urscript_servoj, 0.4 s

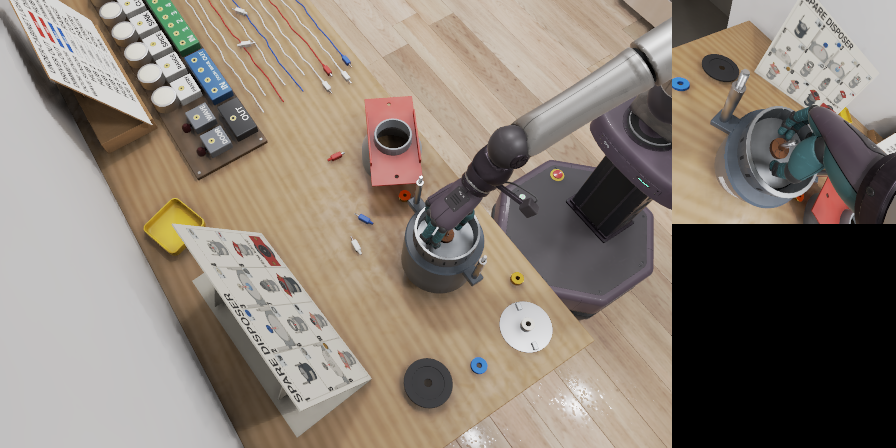R joints -4 26 -12 92 20 26 -20, 634 -27 153, 0 0 -100, 100 0 0, 43, tips 15 17 124, 24 75 125, 7 76 125, -10 40 66, -21 39 60. Torso joints 595. Base. Camera 1023 260 1207, -18 -37 -91, -85 53 -5
servoj([-0.0698, 0.4587, -0.2156, 1.6084, 0.3452, 0.4592, -0.3555])
rq_move(140)
set_thumb([0.015, 0.017, 0.124])
set_index([0.024, 0.075, 0.125])
set_middle([0.007, 0.076, 0.125])
set_ring([-0.010, 0.040, 0.066])
set_little([-0.021, 0.039, 0.060])
set_torso([0.595])
set_base([0.000, 0.000, 0.0000])

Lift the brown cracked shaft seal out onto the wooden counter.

rq_move(178)
set_thumb([0.015, 0.024, 0.124])
set_index([0.024, 0.067, 0.125])
set_middle([0.007, 0.067, 0.125])
set_base([0.000, 0.000, 0.0006])
